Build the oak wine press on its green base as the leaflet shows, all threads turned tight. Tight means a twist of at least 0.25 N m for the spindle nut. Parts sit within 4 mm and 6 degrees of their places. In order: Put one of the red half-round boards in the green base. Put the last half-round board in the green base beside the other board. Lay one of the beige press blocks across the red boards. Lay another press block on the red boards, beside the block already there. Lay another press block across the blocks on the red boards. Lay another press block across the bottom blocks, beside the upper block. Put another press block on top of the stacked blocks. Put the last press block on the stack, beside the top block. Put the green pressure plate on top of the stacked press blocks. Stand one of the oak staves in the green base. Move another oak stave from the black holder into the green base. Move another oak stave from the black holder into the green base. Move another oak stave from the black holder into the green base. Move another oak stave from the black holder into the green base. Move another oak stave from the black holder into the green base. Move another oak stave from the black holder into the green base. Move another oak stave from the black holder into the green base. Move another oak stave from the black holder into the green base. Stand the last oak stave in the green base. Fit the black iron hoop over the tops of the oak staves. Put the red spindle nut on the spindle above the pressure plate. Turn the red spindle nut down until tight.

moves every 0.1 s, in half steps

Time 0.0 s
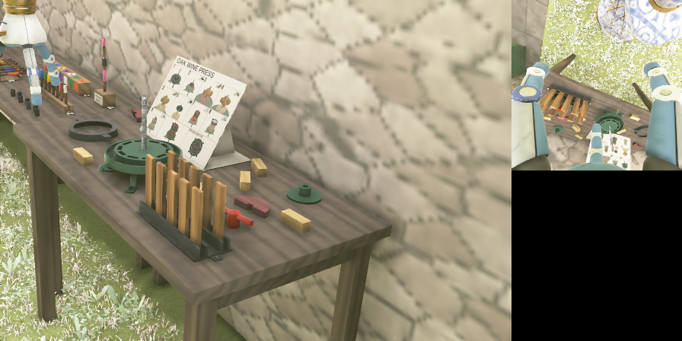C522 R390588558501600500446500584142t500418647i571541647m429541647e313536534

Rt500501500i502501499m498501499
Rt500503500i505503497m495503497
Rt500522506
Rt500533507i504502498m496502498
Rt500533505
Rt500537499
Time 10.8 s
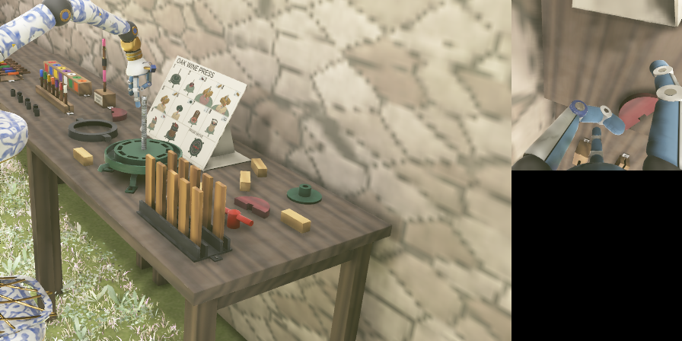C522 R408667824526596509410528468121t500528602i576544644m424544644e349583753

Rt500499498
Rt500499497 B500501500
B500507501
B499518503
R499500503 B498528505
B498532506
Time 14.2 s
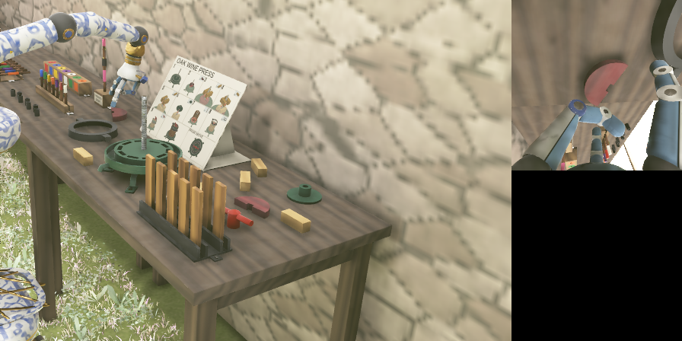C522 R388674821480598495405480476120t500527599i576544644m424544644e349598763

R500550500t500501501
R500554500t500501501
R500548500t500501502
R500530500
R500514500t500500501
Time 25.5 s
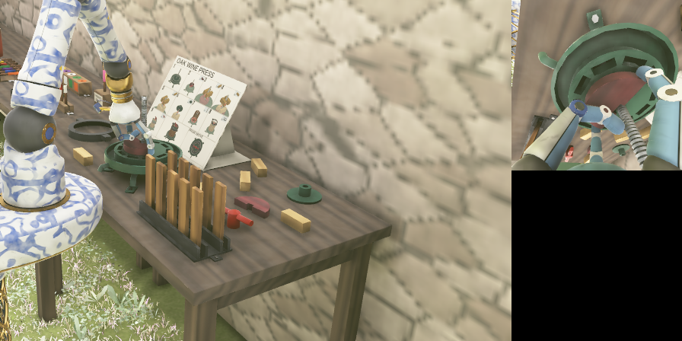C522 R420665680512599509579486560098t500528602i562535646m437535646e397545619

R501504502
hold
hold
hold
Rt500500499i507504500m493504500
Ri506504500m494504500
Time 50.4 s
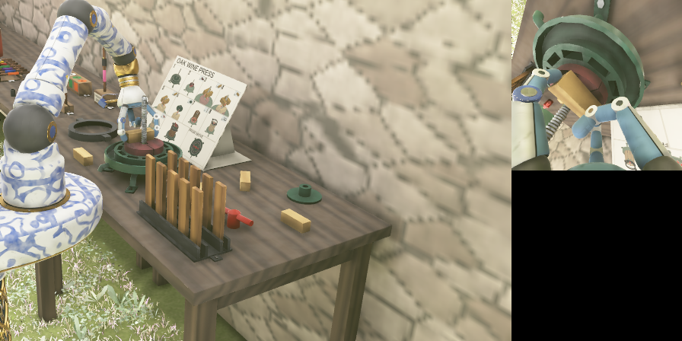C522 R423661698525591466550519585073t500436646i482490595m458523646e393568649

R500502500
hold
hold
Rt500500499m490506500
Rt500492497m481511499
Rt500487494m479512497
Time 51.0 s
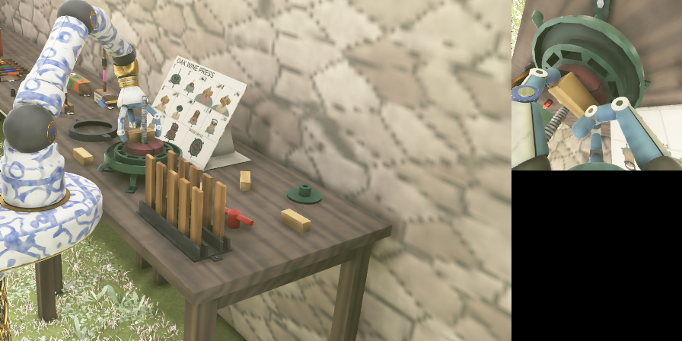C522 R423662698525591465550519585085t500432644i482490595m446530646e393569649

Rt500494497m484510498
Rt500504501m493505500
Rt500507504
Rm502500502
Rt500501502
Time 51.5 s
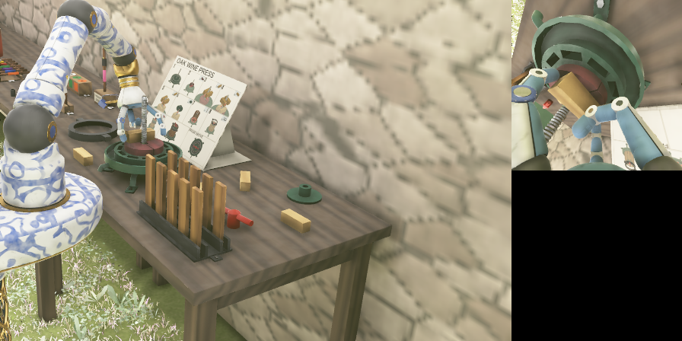C522 R423662698525591466550519585092t500433645i482490595m436537646e393569649

Rt500499501
hold
Rt500499501
hold
R500498500t500499500
R500494500
R497486503
R494470508
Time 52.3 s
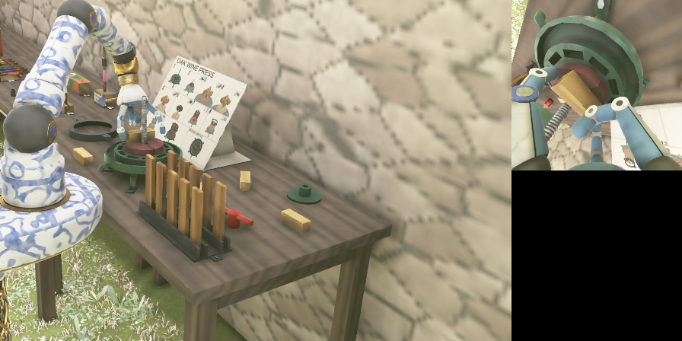C522 R423659699525591466550519585093t500431646i482490595m437536647e393568649

R491458518501498502500
R489462537506488511500
R487476559512476519500
R489498571520462523500
R490518574525454528500
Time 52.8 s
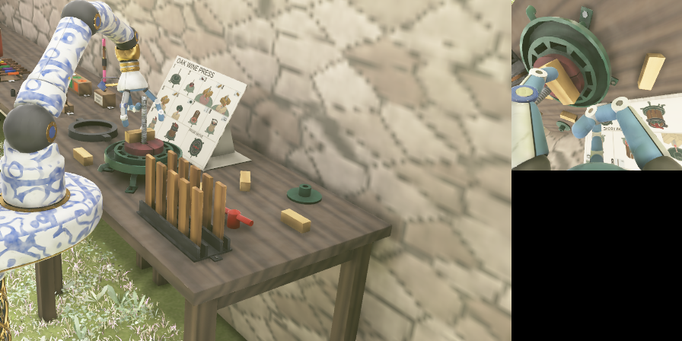C522 R419654713517597480527515595093t500430646i482490595m437536647e395569649

R493532569528450529500
R496542562531448526500
R501550550534450521500
R503552537531456518500
R504546520523470512500
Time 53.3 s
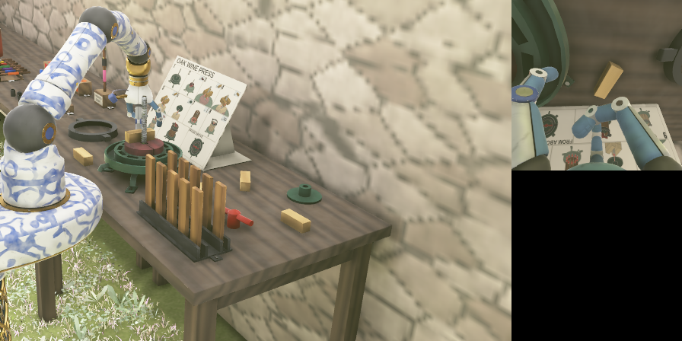C522 R418666728499600510483490598093t500430646i482490595m437536647e406572648

R502534508512484505500
R500518500507494502500
Rt500504500
R502512499503500501500t500504500
Rt500503500
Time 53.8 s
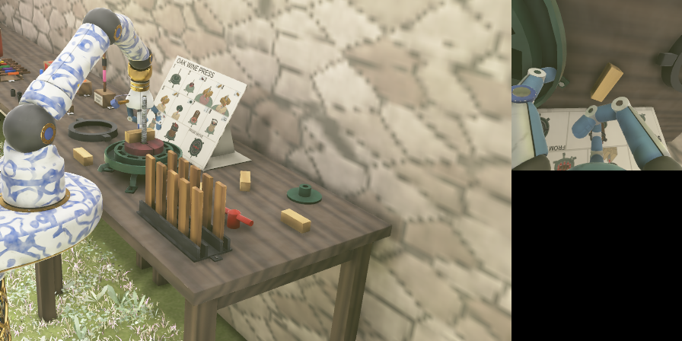C522 R418669728498599512478488597093t500431644i482490595m437536647e409573648

Rt500505500i501501510
Rt500507500i505503515
Rt500508500i508505517
Rt500511501i510506517
Rt500513501i511506516
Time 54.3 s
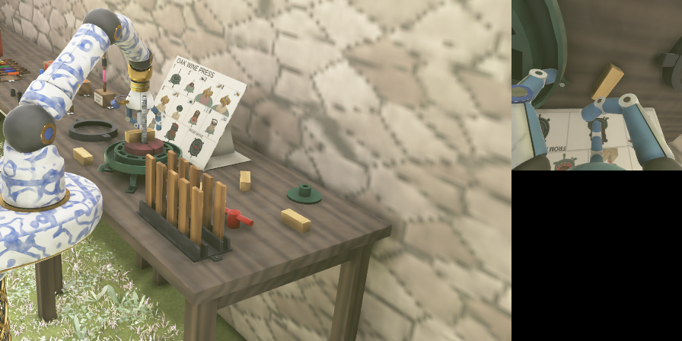C522 R419669728498599512478488597084t500434644i490495616m437536647e409573648

Rt500515502i513507515
Rt500512504i514508514
Rt500505506i515509513
Rt500500507i517509512
Rt500503505i518510510
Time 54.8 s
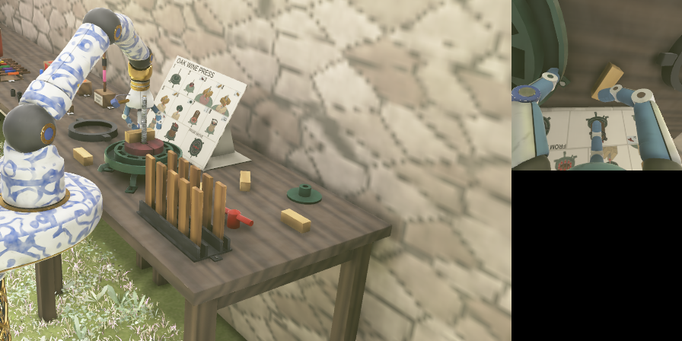C522 R419668728498599512478488597086t500434650i512507638m437536647e409573648

Rt500499502i519511508
Rt500485497i519511507
Rt500475491i520512505
Rt500485493i506504503
Rt500514501i519511501
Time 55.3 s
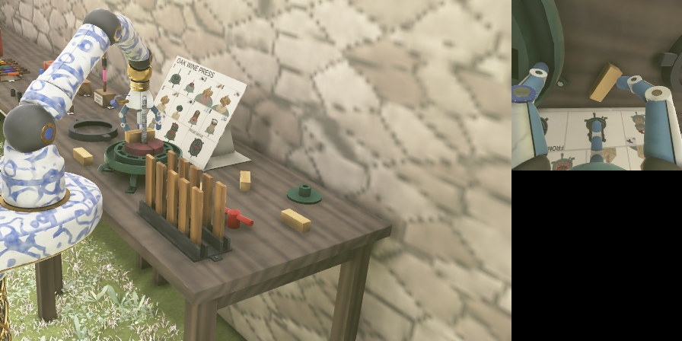C522 R418669729498599512478488597115t500418645i536521647m437536647e408573648

Rt500517503i520512500
Ri520511499
Ri514508499
Ri510506500
Ri506504500
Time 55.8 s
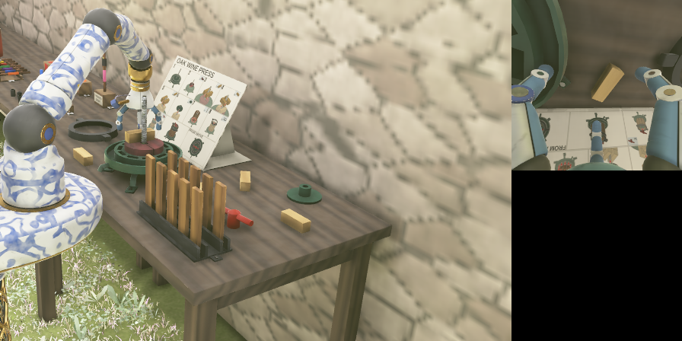C522 R419669728498599511478489597131t500424646i561536647m437536647e409573648

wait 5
Rt500514502
Rt500518503
hold
hold
hold
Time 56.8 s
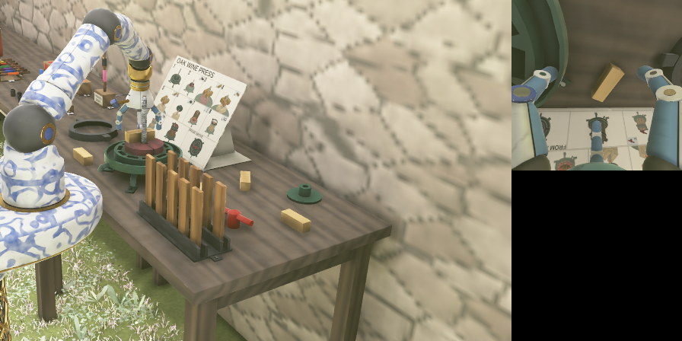C522 R419668728498599511478489597127t500431647i562536647m437536647e409573648

hold
hold
hold
hold
Rt500513501
Rt500518501
Rt500517501
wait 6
Rt500516500
Rt500520500
Rt500520500
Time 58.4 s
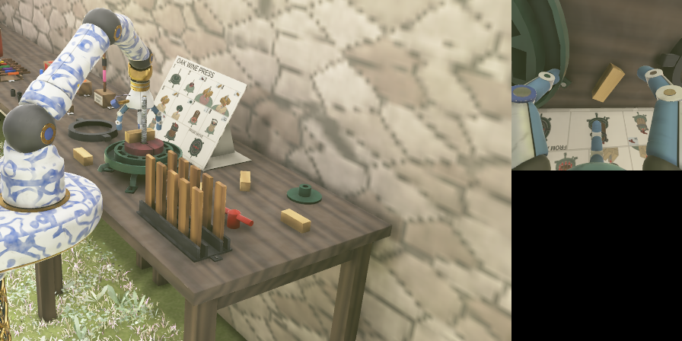C522 R419669727498599511478489597123t500437647i562536647m437536647e409573648

hold
hold
hold
hold
hold
hold
Rt500515500
Rt500521500
hold
hold
hold
hold
hold
hold
hold
Rt500515500
Rt500520500
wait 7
Rt500493500
Rt500490500
Rt500491499
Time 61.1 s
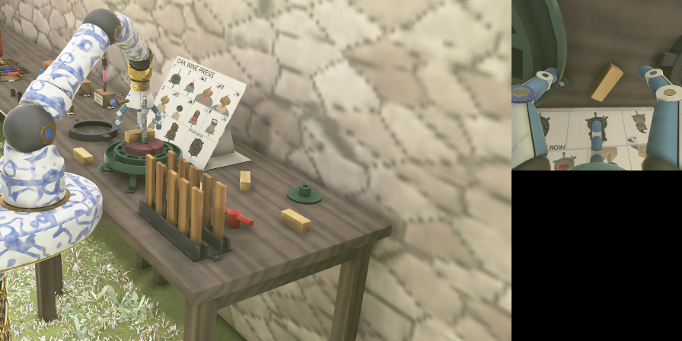C522 R418668729498599512478488597127t500432647i562536647m437536647e409573648

Rt500493500
Rt500496501
Rt500500501
Rt500504501
Rt500508501
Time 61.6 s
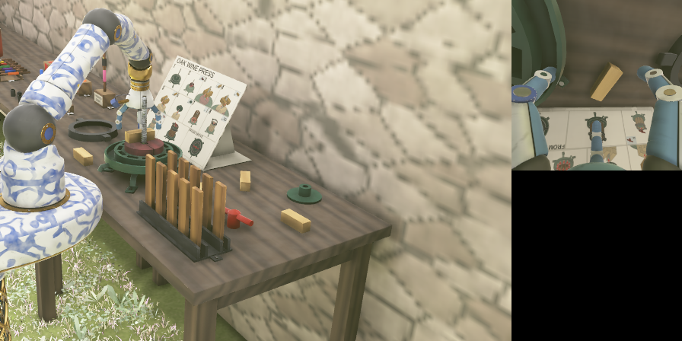C522 R418668728498599512478488597127t500431647i562536647m437536647e408573648

Rt500511500
Rt500513500
Rt500514500
Rt500514500
R499508504t500513501
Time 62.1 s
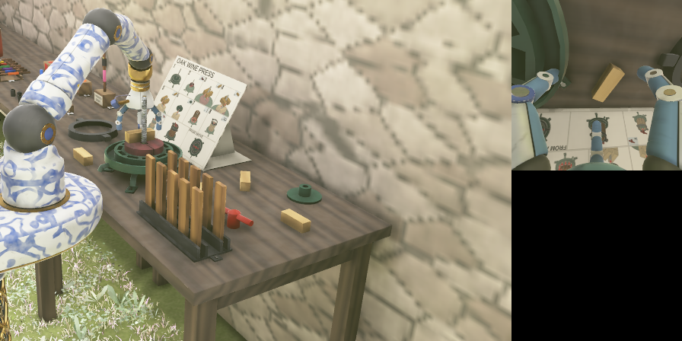C522 R419669728498599511478489597124t500436646i562536647m437536647e409573648

R499500504t500512502
R500490506t500511503
R499470504t500509503
R499454504t500508503
R499458504t500506502
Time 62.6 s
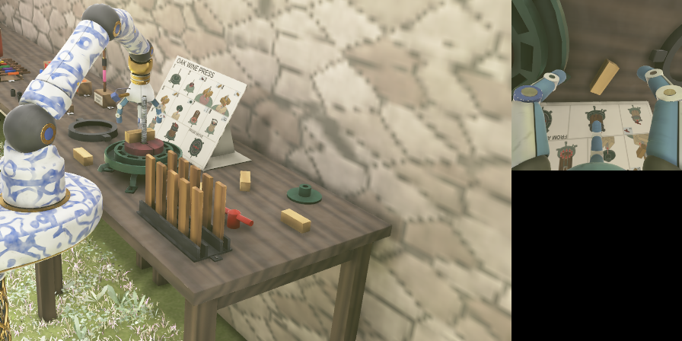C522 R419662728497599514478486597120t500442650i562536647m437536647e408570646

R500478500t500497499
R499490498t500492498
Rt500491497
hold
Rt500496499
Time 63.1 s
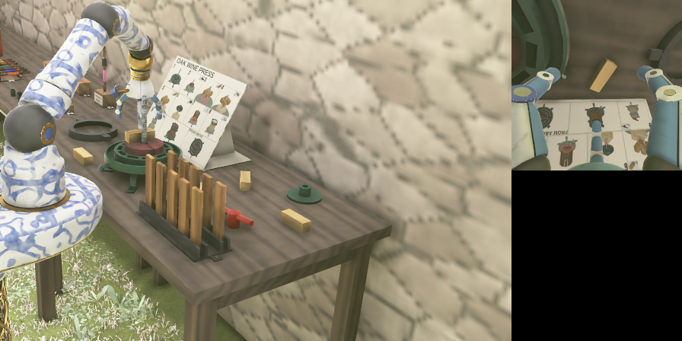C522 R419660728497599514478486597126t500432647i562536647m437536647e408569645

Rt500509500
R500500500t500530501
Rt500527503
Rt500529499
Rt500535489
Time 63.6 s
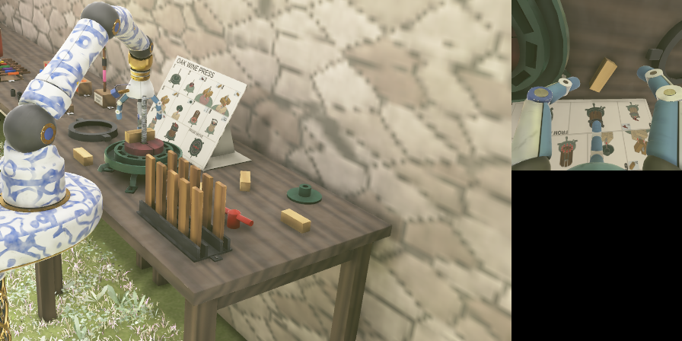C522 R419660728497599514478486597103t500468648i562536647m437536647e408569645

Rt500536483
Rt500532478
Rt500525480
Rt500519484
Rt500516487
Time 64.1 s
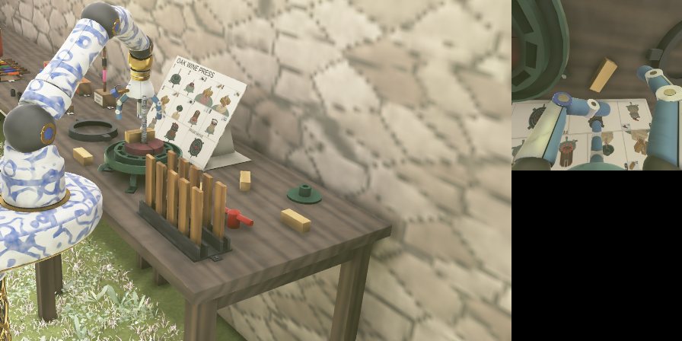C522 R419660728497599514478486597090t500514619i562536647m437536647e408569645

Rt500514489
Rt500512490
hold
R500502500t500503492
R503520501
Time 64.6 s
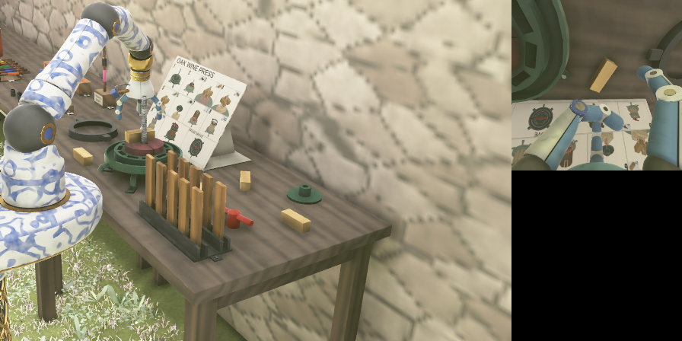C522 R419660728497599514478486597100t500529605i562536647m437536647e408569645

R503540501503500501500t500499495
R501550502t500499496
R501548502
R500530500
hold
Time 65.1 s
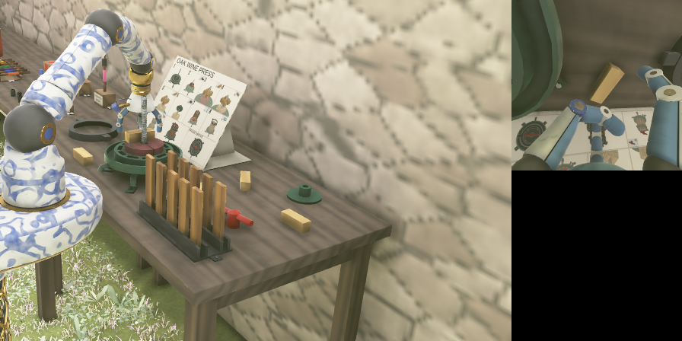C522 R419671729497599515478485596099t500528600i562536647m437536647e410573648

hold
hold
R501508502t500500501
R501518502
R500532500t500500502
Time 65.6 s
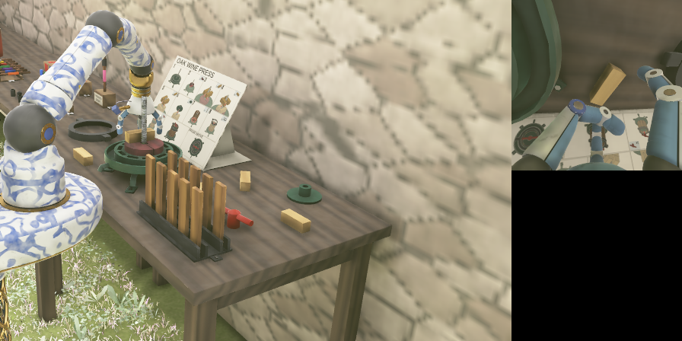C522 R419674729497599515478485596099t500528601i562536647m437536647e410574648

R500546500497500499500t500501502
R500548500t500500501
R500542500t500500498
R502526499t500499497
R500512500
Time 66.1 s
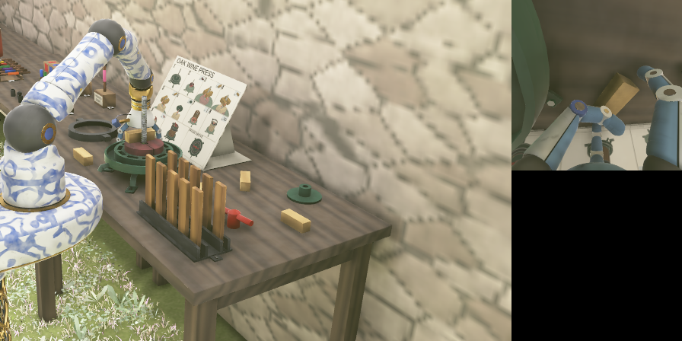C522 R419684729497599513478486597099t500528600i562536647m437536647e410580652

R500504500
hold
hold
hold
Ri487492501m513493501
Rt500501501m514492501
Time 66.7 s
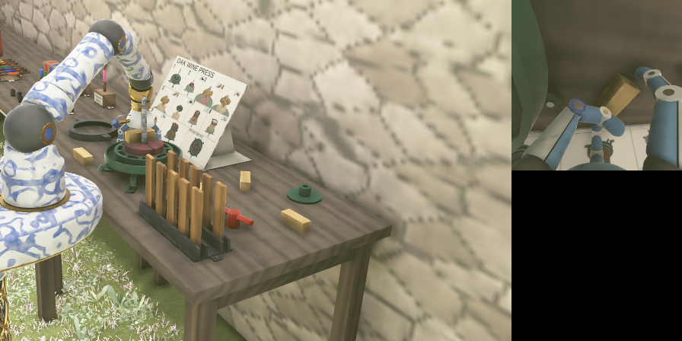C522 R419685729497599514478486597089t500527599i556533648m443533647e410580652

Ri487492501m513492501
Rt500501502i490494499m510494499
Rt500500502
Rt500500502i491496498m509496498
Ri489497498m512496498
